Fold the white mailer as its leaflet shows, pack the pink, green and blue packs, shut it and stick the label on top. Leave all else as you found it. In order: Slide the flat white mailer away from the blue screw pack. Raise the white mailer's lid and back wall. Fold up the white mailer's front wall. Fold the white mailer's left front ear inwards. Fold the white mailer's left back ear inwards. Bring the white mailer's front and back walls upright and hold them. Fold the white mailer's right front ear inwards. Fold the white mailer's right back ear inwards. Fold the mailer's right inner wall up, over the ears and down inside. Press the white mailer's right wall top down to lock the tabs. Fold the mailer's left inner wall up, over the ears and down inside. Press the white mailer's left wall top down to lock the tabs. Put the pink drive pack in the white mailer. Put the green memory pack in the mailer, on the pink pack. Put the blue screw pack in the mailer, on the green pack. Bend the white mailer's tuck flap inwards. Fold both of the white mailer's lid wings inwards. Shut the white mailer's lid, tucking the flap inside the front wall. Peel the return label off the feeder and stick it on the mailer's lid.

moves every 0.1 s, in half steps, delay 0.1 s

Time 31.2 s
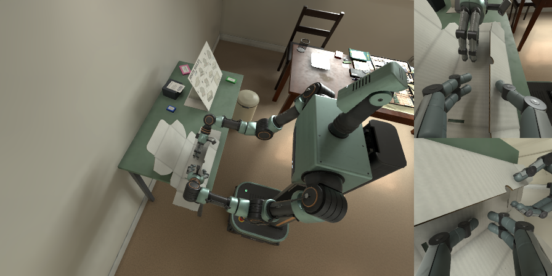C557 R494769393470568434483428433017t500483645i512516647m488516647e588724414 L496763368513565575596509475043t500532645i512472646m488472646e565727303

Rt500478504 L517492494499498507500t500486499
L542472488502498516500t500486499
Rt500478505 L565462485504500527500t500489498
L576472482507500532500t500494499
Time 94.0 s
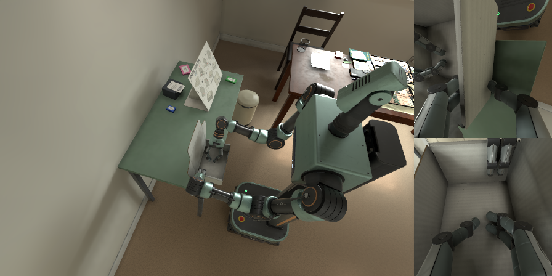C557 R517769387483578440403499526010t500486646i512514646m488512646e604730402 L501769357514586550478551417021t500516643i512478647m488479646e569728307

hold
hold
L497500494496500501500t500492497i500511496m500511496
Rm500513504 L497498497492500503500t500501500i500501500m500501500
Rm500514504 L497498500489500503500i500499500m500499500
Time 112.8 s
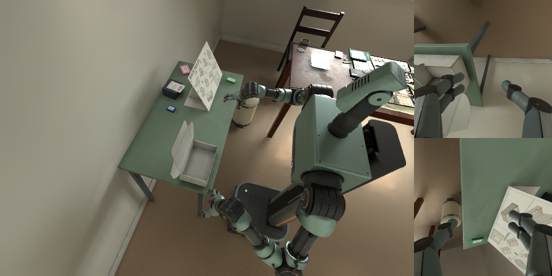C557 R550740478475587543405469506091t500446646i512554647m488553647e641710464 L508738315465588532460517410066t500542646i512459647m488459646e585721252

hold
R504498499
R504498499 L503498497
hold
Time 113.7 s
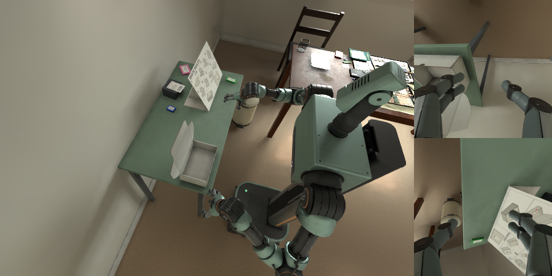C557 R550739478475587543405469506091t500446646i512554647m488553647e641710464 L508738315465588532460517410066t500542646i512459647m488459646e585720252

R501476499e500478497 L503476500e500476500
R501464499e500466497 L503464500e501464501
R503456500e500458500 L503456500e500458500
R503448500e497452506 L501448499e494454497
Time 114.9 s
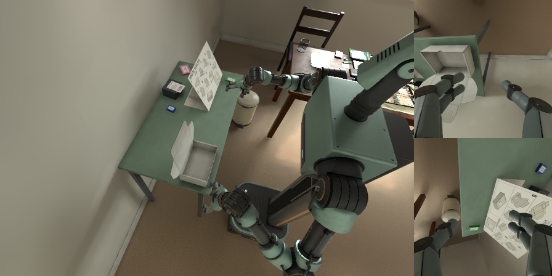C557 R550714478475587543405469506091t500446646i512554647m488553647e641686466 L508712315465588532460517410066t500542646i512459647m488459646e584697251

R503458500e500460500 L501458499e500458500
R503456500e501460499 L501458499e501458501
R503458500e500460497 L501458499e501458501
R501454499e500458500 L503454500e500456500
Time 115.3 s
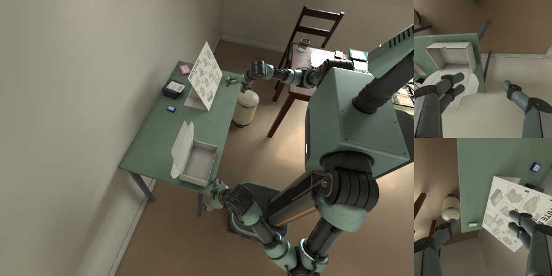C557 R550705478475587543405469506091t500446646i512554647m488553647e641677466 L508703315465588532460517410066t500542646i512459647m488459646e584688251

R501456499e500460500 L503456500e500458500
R501456499e500460497 L503458500e501458501
R501462499e501462493 L501462499e506460503
R503470500e504468490 L501470499e509464506
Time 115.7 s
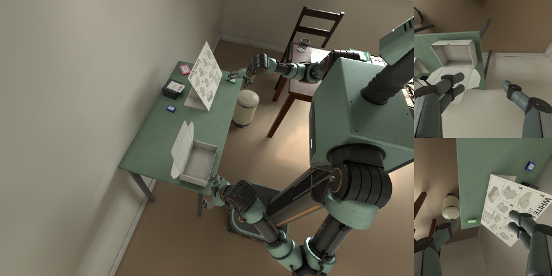C557 R550696478475587543405469506091t500446646i512554647m488553647e641668466 L508694315465588532460517410066t500542646i512459647m488459646e584679251

R504482499e503482494 L503482500e506478503
hold
L501498499
hold
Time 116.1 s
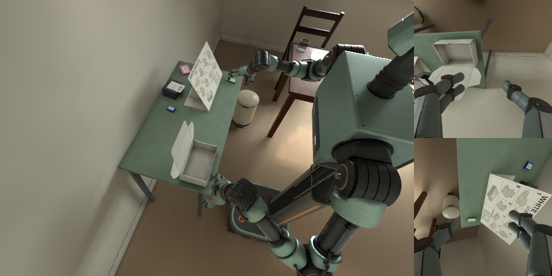C557 R551693478475587543405469506091t500446646i512554647m488553647e641664464 L508691315465588532460517410066t500542646i512459647m488459646e585674252

hold
hold
B500499501
B502495503
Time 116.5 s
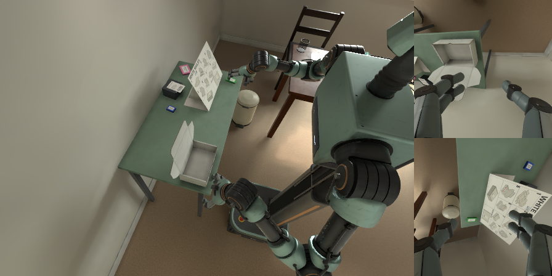C557 R550693478475587543405469506091t500446646i512554647m488553647e641664464 L508691315465588532460517410066t500542646i512459647m488459646e585674252

B504488506
B507479511
B509472515
B511465518
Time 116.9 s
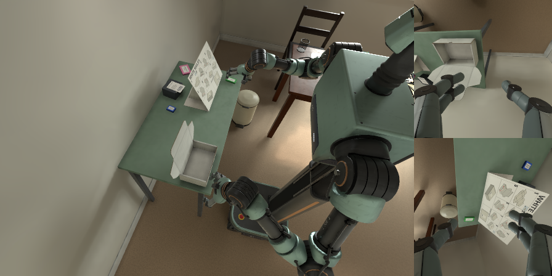C557 R547693481474586543405469503091t500446646i512554647m488553647e638664469 L509692317464588531462517409066t500542646i512459647m488459646e586674256

B513460521
B516454525
R501498499 B518448529
B519444530
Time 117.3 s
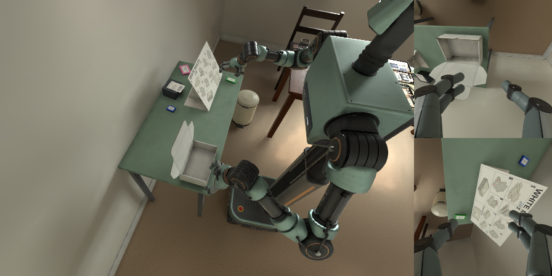C557 R537693496471587541405469497091t500446646i512554647m488553647e629664488 L510691329462588528468517407066t500542646i512459647m488459646e591674271

B521440532
B523437534
B524433537
B524433537
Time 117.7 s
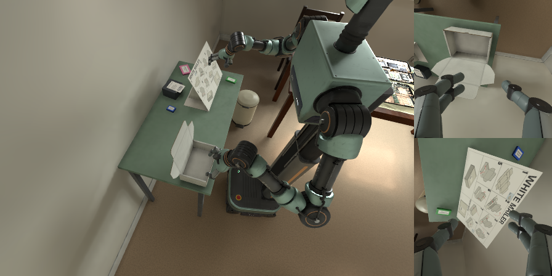C557 R520693514467587538406469488091t500446646i512554647m488553647e613664514 L509691345460588525478517404066t500542646i512459647m488459646e596674295

B524433536
B524432537
B523434536
L503498497 B523435536
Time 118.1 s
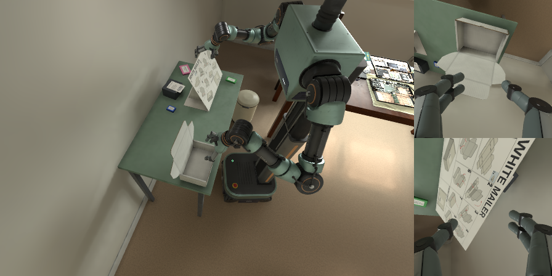C557 R499693532463587533408469477091t500446646i512554647m488553647e592664542 L507691364457588520489516402066t500542646i512459647m488459646e599674323

B522436535
B521440532
B520444530
B518449528
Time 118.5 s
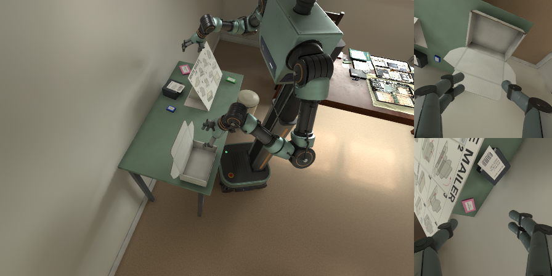C557 R478693547460587530410469468091t500446646i512554647m488553647e569664567 L503691380455588515499516401066t500542646i512459647m488459646e599674349

B516453526
B513459522
B511467518
B509473515
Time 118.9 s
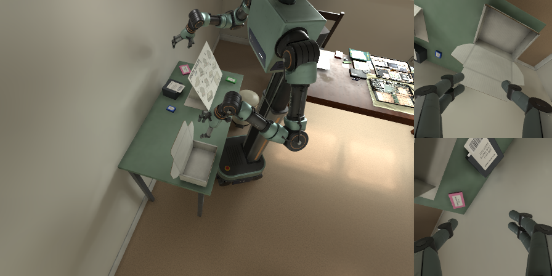C557 R462694555458587526413469462091t500446646i512554647m488553647e551664583 L499691391455588512506516402066t500542646i512459647m488459646e597674368

B507480511
B504487507
hold
hold
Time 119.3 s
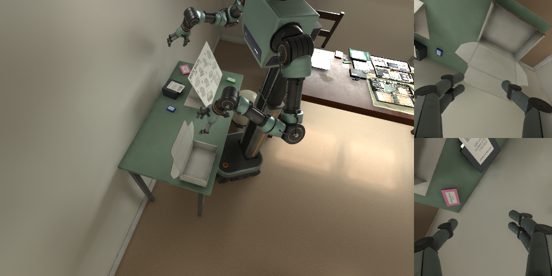C557 R455694559457587525414469459091t500446646i512554647m488553647e542664590 L498691395454588511509516402066t500542646i512459647m488459646e596674376

hold
R506538514494500489500t500498500i500502500m500502500
R503582537489500477500
R502598547484500473500
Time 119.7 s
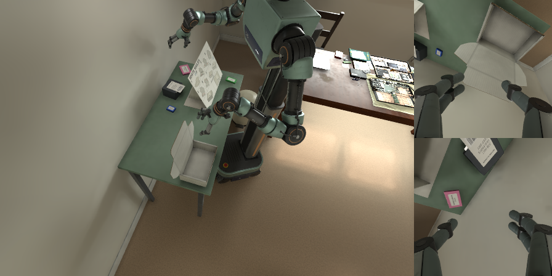C557 R457699560462590523412473460093t500445646i512554647m488554647e542663591 L499691394454588511509517402066t500542646i512459647m488459646e596674376

R505596547484500473500
R507594547486502475500
R510592547487500476500
R513584552489500480500
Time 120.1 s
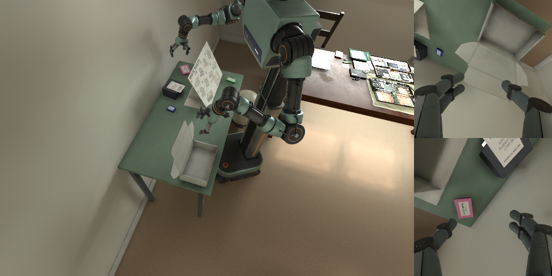C557 R458721570481597513408487463095t500444646i512555647m488555647e543661593 L498691395454588511509516402066t500542646i512459647m488459646e596674377

R516582561490500485500
R517580568490500487500
R518578571491500489500
R515572568493500490500
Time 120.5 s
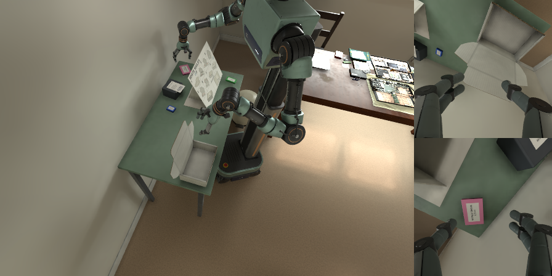C557 R461739583493600505407495463095t500444646i512555647m488555647e542662592 L498691395454588511509517402066t500542646i512459647m488459646e596674377

R516568561494500492500
R513552547496500493500
R510530530497500494500
R506514514
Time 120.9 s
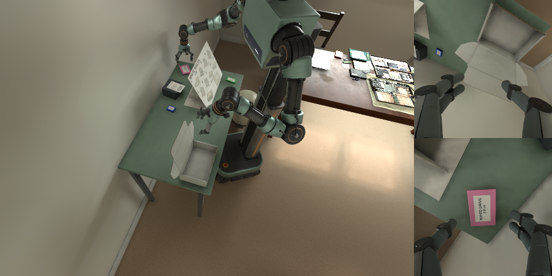C557 R464752595499600500407499463095t500444646i512555647m488555647e539664588 L498691395454588511509516402066t500542646i512459647m488459646e596674377

hold
hold
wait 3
R500496500
R497496500
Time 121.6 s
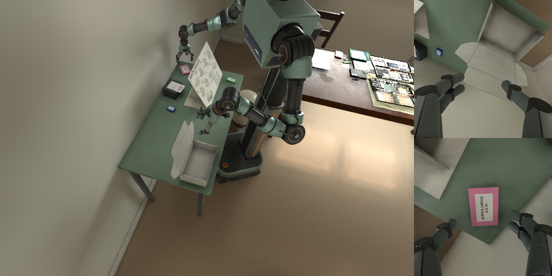C557 R464753596500600500407500463095t500444646i512555647m488555647e537665588 L498691395454588511509516402066t500542646i512459647m488459646e596674377

hold
R501498499
hold
R503504500
R501530499
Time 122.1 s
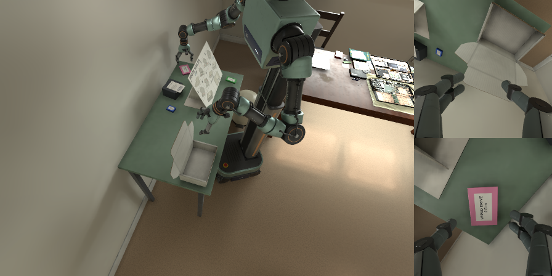C557 R463753596500600500407500463095t500444646i512555647m488555647e537665587 L498691395454588511509516402066t500542646i512459647m488459646e596674377

R500556494
R500568492
R500564494
R501548499
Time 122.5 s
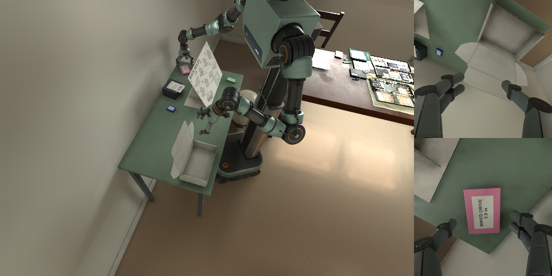C557 R463763595500600500407500463095t500444646i512555647m488555647e533669580 L498691395454588511509516402066t500542646i512459647m488459646e596674377

R503530500
R503514500
hold
hold
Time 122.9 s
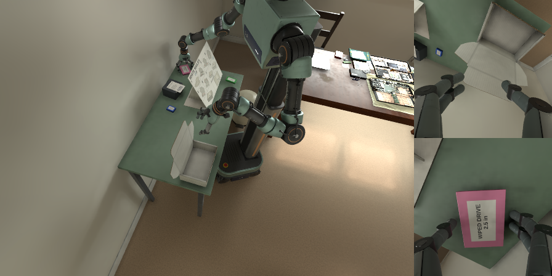C557 R463771595500600500407500463095t500444646i512555647m488555647e528671575 L498691395454588511509516402066t500542646i512459647m488459646e596674377

hold
Rt500505500i500496500m500496500
Rt500506500i500495500m500495500
Rm500495500
Ri500495500m500495500
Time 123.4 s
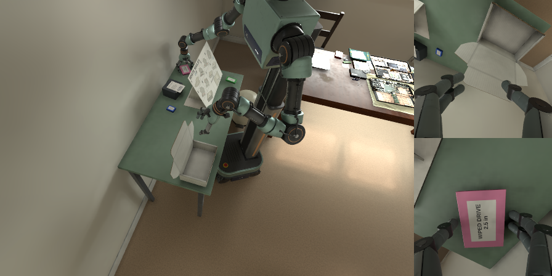C557 R463771595500600500407500463088t500447646i512552647m488552647e528671575 L498691395454588511509516402066t500542646i512459647m488459646e596674377

Ri500495500m500495500
Ri500495500m500495500
Rt500502499i500495500m500495500
Rt500503499i500495500m500495500
Rt500504500i500495500m500495500
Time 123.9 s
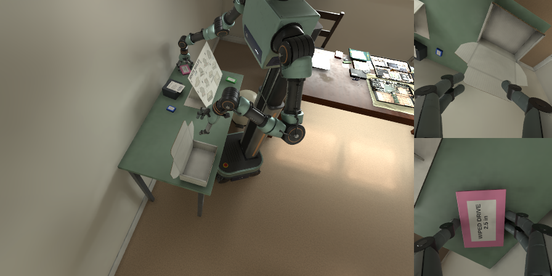C557 R463771595500600500407500463078t500451646i512545647m488545647e528671575 L498691395454588511509517402066t500542646i512459647m488459646e596674377

Rt500504500i500495500m500495500
Rt500499500i500499500m500499500
Rt500503500i500498500m500498500
Rt500507500i500495500m500495500
Rt500510500i500494500m500494500
hold
Rt500510499i500492499m500492499
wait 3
R503468500
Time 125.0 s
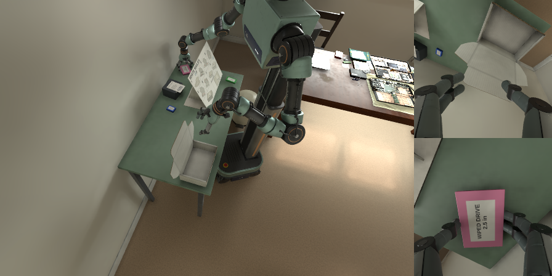C557 R463771595500600500407500463071t500453645i512542647m488541646e528671575 L498691395454588511509516402066t500542646i512459647m488459646e596674377

R501438499
R501410496501500501500
R500398483501500504500
R495398462504500507500
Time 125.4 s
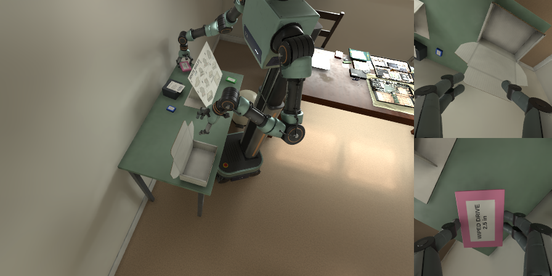C557 R463760594499600501407500464071t500453645i512541647m488541646e535668582 L498691395454588511509516402066t500542646i512459647m488459646e596674376

R488406441506500508500
R484410428507500510500
R485412427507498513500
R487410428509500514500
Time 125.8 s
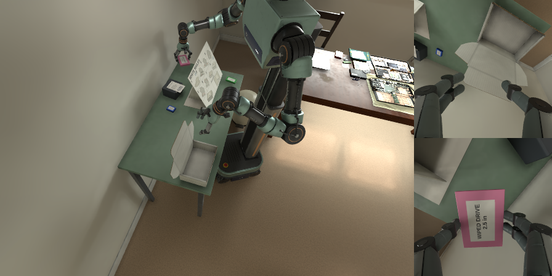C557 R461740584493600505407496463071t500453645i512541647m488541646e541663591 L498691395454588511509516402066t500542646i512459647m488459646e596674377

R490410434509500514500
R495404439509500517500
R500402446509500520500
R502398452511500523500
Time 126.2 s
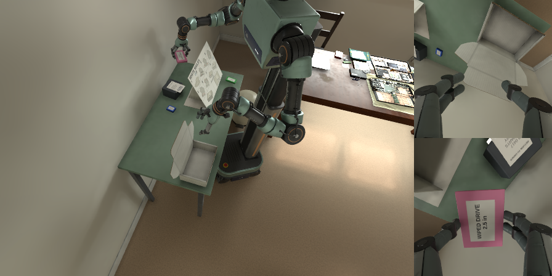C557 R458721570482598512408488463071t500453645i512541647m488541646e542661592 L498691395454588511509516402066t500542646i512459647m488459646e596674377

R502396455511498523500
R502394455511498523500
R501400456511500523500
R503416463510500518500
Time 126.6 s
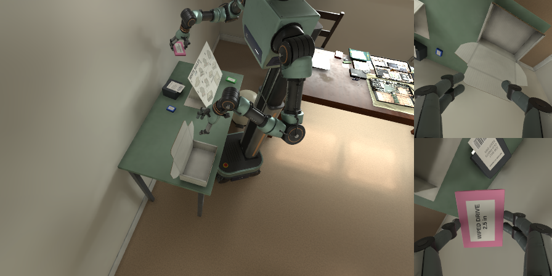C557 R457699560466592520411476460071t500453645i512541647m488541646e541659594 L498691395454588511509516402066t500542646i512459647m488459646e596674377

R504438473507500513500
R503466486504500507500
hold
hold
